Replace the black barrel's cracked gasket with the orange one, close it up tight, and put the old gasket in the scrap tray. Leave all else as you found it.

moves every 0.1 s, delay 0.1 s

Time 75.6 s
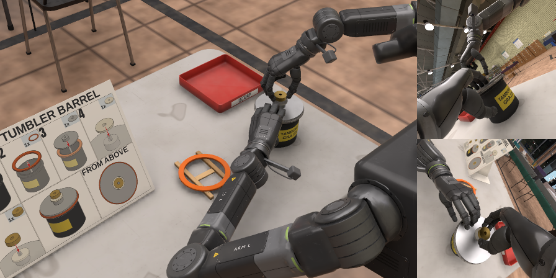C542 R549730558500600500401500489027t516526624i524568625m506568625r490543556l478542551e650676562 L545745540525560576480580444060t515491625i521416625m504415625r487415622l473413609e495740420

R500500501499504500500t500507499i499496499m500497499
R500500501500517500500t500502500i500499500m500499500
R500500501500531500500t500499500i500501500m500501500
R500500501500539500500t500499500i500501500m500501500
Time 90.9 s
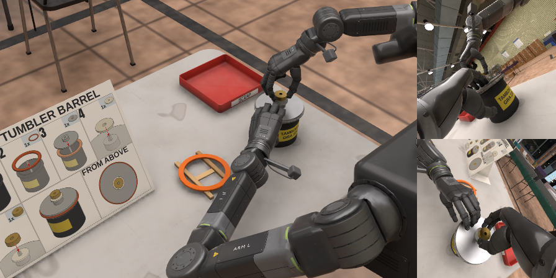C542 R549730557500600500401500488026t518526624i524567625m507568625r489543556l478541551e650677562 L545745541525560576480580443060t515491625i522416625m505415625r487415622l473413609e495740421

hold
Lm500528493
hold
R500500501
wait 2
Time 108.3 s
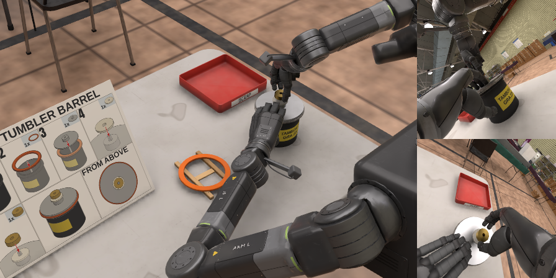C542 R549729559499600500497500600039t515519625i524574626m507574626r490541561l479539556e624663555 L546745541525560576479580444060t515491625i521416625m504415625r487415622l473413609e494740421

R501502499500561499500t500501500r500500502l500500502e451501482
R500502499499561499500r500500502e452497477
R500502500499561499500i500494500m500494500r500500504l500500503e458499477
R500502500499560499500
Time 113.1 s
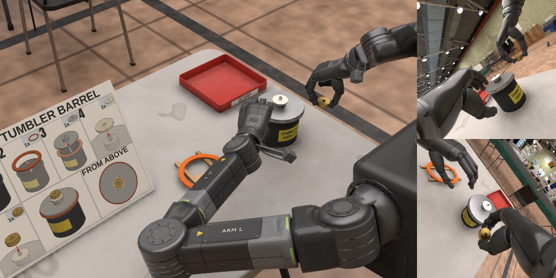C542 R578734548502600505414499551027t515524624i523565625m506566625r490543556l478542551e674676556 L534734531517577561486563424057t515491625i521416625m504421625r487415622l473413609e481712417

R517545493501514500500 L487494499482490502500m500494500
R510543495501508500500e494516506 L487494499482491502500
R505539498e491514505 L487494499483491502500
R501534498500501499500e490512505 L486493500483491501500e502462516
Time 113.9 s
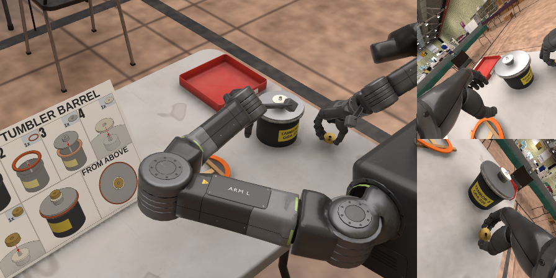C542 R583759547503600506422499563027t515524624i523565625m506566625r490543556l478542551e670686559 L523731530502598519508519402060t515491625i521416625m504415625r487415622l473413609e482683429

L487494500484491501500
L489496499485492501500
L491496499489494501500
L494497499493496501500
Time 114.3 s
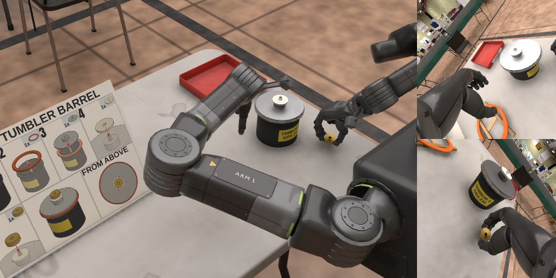C542 R583759547503600506422499563027t515524624i523565625m506566625r490543556l478542551e670686559 L518729529500600499519499402060t515491625i521416625m504415625r487415622l473413609e485676436

R500499499 L497498499
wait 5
R500498498 L500500498
hold
hold
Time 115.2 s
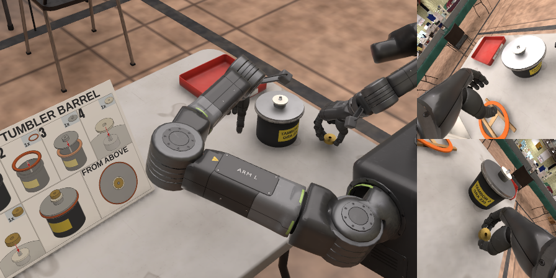C542 R583759546503600506422499563027t515524624i523565625m506566625r490543556l478542551e670686559 L517729529499600497520497402060t515491625i521416625m504415625r487415622l473413609e485676436

hold
R500501499500500501500
R501503499499500501500
R501506498498500501500
R501507498498500500500
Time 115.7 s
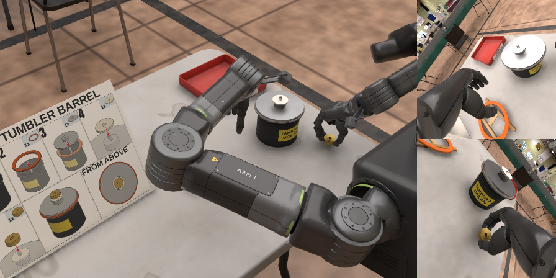C542 R584760546502600505422499563027t515524624i523565625m506566625r490543556l478542551e671687559 L517729529499600497520497402060t515491625i521416625m504415625r487415622l473413609e485676436

R501506498
R500503499
hold
Rt501511498i499495499m500495498
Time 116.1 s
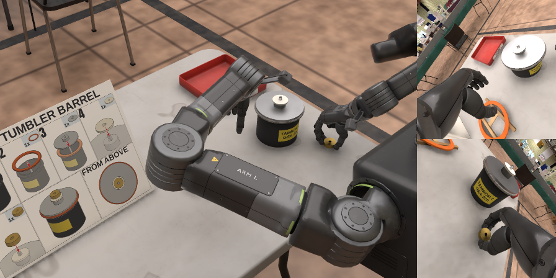C542 R584762546502600503422500563027t515524624i523565625m506566625r490543556l478542551e671688559 L517729529499600497520497402060t515491625i521416625m504415625r487415622l473413609e485676436

Rt500504500i500499500m500498500
R500499499t500499500i500501500m500501500
Rt500499500i500501500m500501500
Rt500498500i500502500m500502500 L500499499
Rt500498500i500502500m500502500
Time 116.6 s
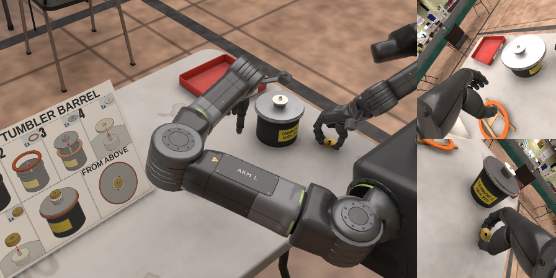C542 R584762546502600503422500563031t515522625i524567625m506568626r490543556l478542551e671688559 L517729529499600497520497402060t515491625i521416625m504415625r487415622l473413609e485676436

Rt500494500i500507500m500507500r500499501l500499501
Rt500492499i500508500m500508499r500499504l501498504
Ri500507500l500499503
Rt500498500i500502500m500501500r500499507l501498505
R500495499t500497500i500506500m500504500l500500503
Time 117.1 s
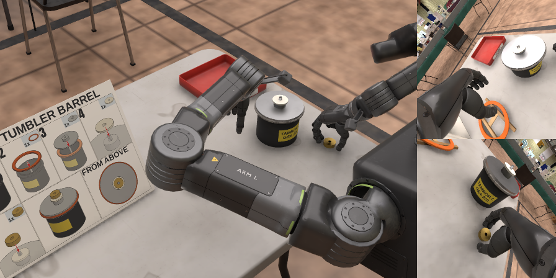C542 R584762546502600503422500563046t515514624i524575625m506576625r490542560l478541554e671688559 L517729529499600497520497402060t515491625i521416625m504415625r487415622l473413609e485676436

R500488499t500499500i500506500m500504500r500499505l500500503
R500477499t500499500m500504500l500500502
R500467499
R499459499l501499502e509481496
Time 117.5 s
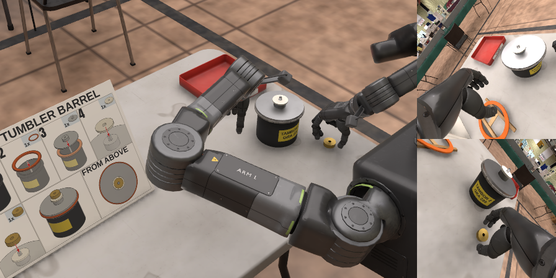C542 R584757546502600503422500563052t515513624i524580625m506580625r490540566l478540558e673685558 L517729529499600497520497402060t515491625i521416625m504415625r487415622l473413609e485676436

R496455500e504479496
R490453502500500501500e498477497 Le500500500
R482451505
R473457508499500501500
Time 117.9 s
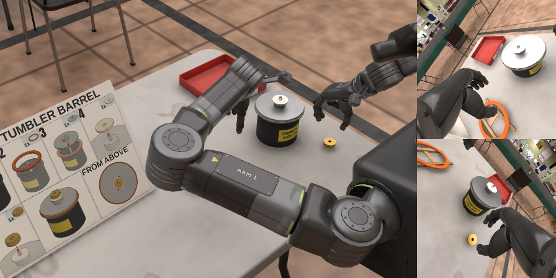C542 R581739547501600504422499563052t515513624i524581625m506580625r490540566l479539559e673676557 L517729529499600497520497402060t515491625i521416625m504415625r487415622l473413609e485676436

R464462511
R456473513499500501500
R451483515500500502500e457484505
R451492515500500502500e456489504
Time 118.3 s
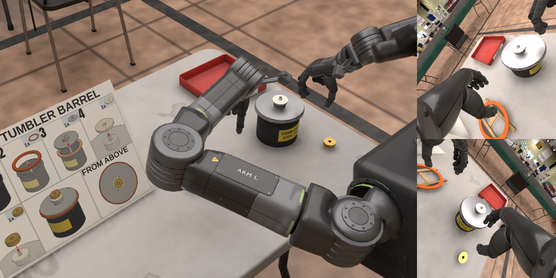C542 R566726552500600502422499563052t515513624i524581625m506580625r490540566l479539559e659668559 L517729529499600496520497402060t515491625i521416625m504415625r487415622l473413609e485676436

R455498514500500502500e460494503
R467502510
R481504506
R493503502
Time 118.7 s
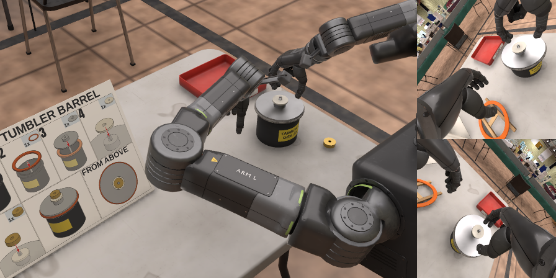C542 R550726557499600501422498563052t515513624i524581625m506580625r490540566l479539559e646667560 L517729529499600497520497402060t515491625i521416625m504415625r487415622l473413609e485676436

hold
hold
hold
R500504499
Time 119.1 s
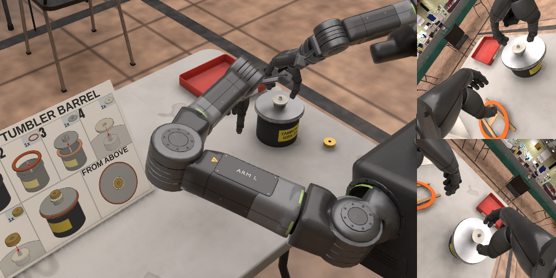C542 R549726558498600502422498563052t515513624i524581625m506580625r490540566l479539559e646667560 L517729529499600497520497402060t515491625i521416625m504415625r487415622l473413609e485676436

R500509499500500501500
R500514499
R501515499
R501512499
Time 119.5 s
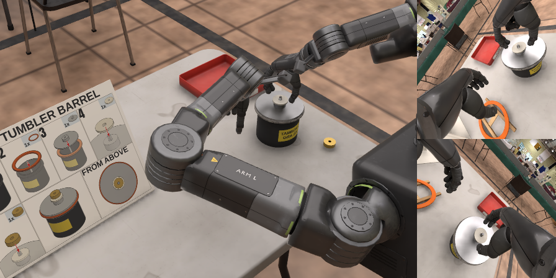C542 R549731558498600502422497563052t515513624i524581625m506580625r490540566l479539559e646670561 L517729529499600497520497402060t515491625i521416625m504415625r487415622l473413609e485676436

R501508499
R500503500500500500500
hold
R500499499
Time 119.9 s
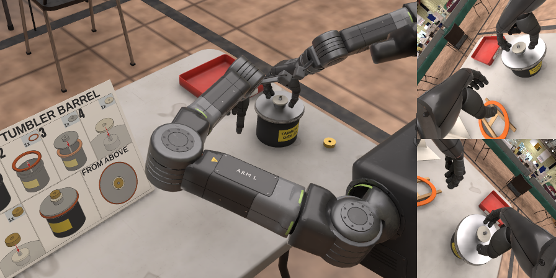C542 R549734558498600502422497563052t515513624i524581625m506580625r490540566l479539559e645671561 L517729529499600497520497402060t515491625i521416625m504415625r487415622l473413609e485676436

Rt500503500i500497500m500498500
Rt500509500i500492500m500492500
Rt500512500i500488500m500488500
Rt500511500i500489500m500488500
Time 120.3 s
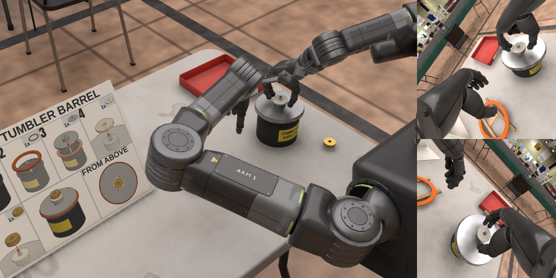C542 R549734558498600502422497563038t515520624i524574625m506573625r490540566l479539559e645671561 L517729529499600497520497402060t515491625i521416625m504415625r487415622l473413609e485676436

Rt500503500i500495500m500492500
Ri500501500m500500499
Rt501509498i499499499m500499498r500500497l500500498
Rt501513497i499497499m500498498
Rt501509498r500500497l501500497
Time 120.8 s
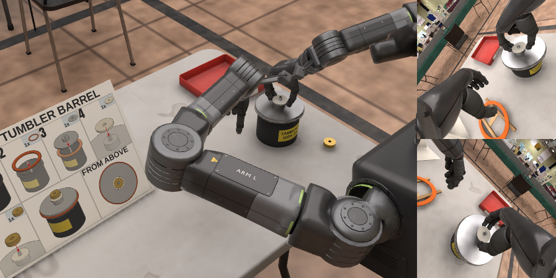C542 R549734558498600502422497563036t515521624i524573625m506572625r490540565l479539558e645671561 L517729529499600497520497402060t515491625i521416625m504415625r487415622l473413609e485676436

Rt501509499i499493499m500494499r500500497
Rl501501497
Rr500500497
Rt501511498r500500497l500500498
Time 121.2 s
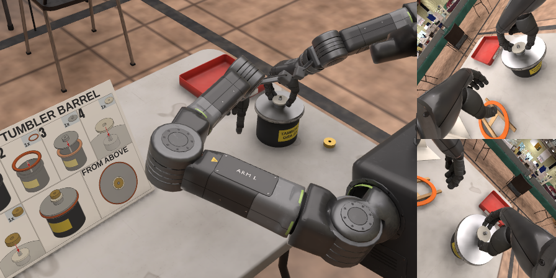C542 R549734558498600502422497563035t515521625i524572625m506571625r491540561l479540555e645671561 L517729529499600497520497402060t515491625i521416625m504415625r487415622l473413609e485676436

Ri500495499l500500498
R500497499t500512497r500501497l500500498
R500494499l500501498
R500489499i499494499r499501498
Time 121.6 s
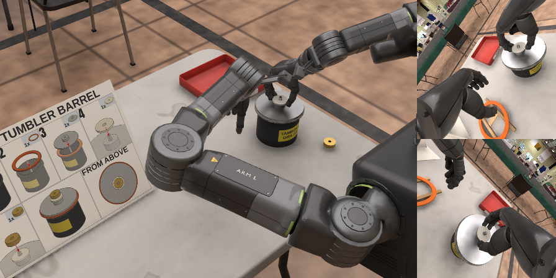C542 R549733558498600502422497563035t515521624i524572625m507571625r491541558l479540553e645671561 L517729529499600497520497402060t515491625i521416625m504415625r487415622l473413609e485676436

R501484499
R502480499e504490497
R505480498t501511498m500494498r500502499l500501499e507490497
R514484495e513493497
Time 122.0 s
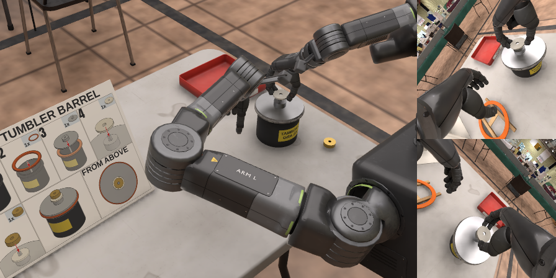C542 R549727558498600502422497563035t515522624i524572625m507571625r490541557l479541552e647668560 L517729529499600497520497402060t515491625i521416625m504415625r487415622l473413609e485676436

R526490490e525498498
R539496487e535503497
R548501484e543507495
R551509483
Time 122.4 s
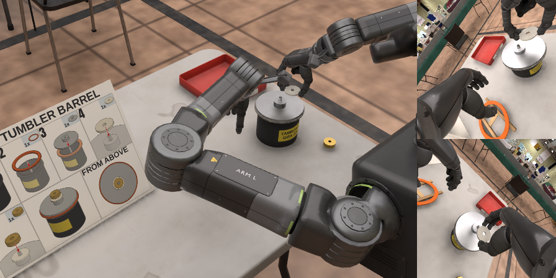C542 R561724554497600502422497563035t515521624i524572625m507571625r490543556l478542551e660668558 L517729529499600497520497402060t515491625i521416625m504415625r487415622l473413609e485676436

R547517484
R541529486
R533539488
R524543491
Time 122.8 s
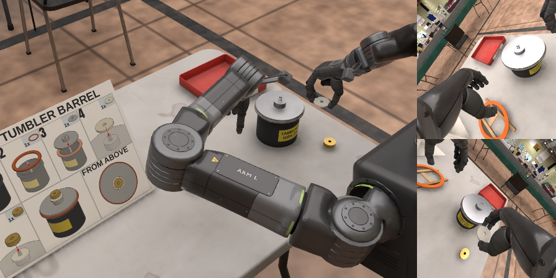C542 R579733548497600502422497563035t515521624i524572625m507571625r490543556l478542551e676678556 L517729529499600497520497402060t515491625i521416625m504415625r487415622l473413609e485676436

R516543494
R509536496e503512501
R503525497e496508502
R500513498e495503502
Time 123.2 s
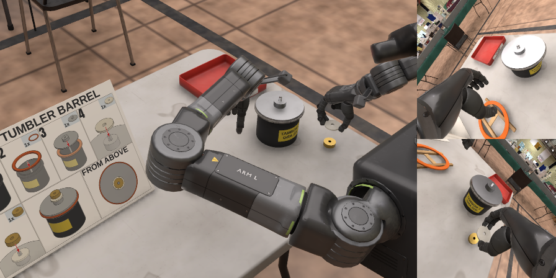C542 R585749546498600501422497562035t515521624i524572625m507571625r490543556l478542551e678684556 L517729529499600496520497402060t515491625i521416625m504415625r487415622l473413609e485676436

R500505499t502512498
hold
hold
R500499499
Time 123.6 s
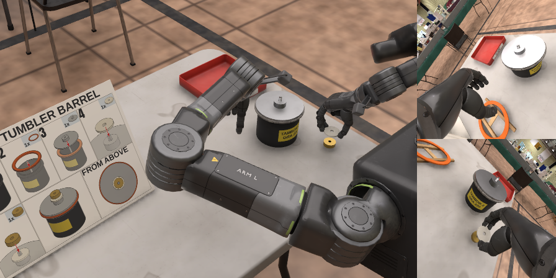C542 R584752546498600502422497563035t516521624i524572625m507571625r490543556l478542551e678684556 L517729529499600497520497402060t515491625i521416625m504415625r487415622l473413609e485676436

R500500499
R500505499
R500510499
R500516499
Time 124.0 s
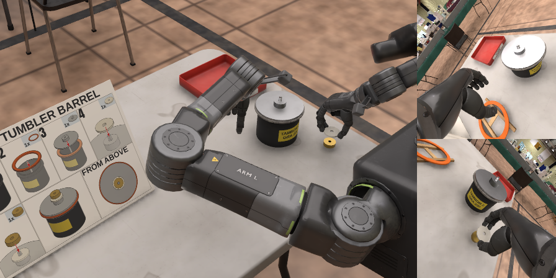C542 R584753546498600502422497563035t516521624i524572625m507571625r490543556l478542551e677685557 L517729529499600497520497402060t515491625i521416625m504415625r487415622l473413609e485676436

R500518500
R500515500
R500508499
R500503499
